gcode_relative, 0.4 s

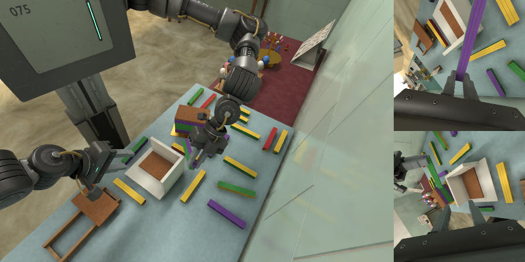R 373 -50 219, 0 70 -71, 0 -71 -70, 42. L 509 110 189, 0 -57 -82, 59 66 -46, 17. Base. Camera 708 -108 741, -41 45 -79, 69 72 5

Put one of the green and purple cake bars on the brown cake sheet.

T1 G91 G1 X0.0 Y-0.1 Z-0.1 A0.5 B0.0 C0.0 S41.8
T2 G91 G1 X-0.8 Y-84.9 Z1.1 A-3.9 B20.4 C22.8 S14.9
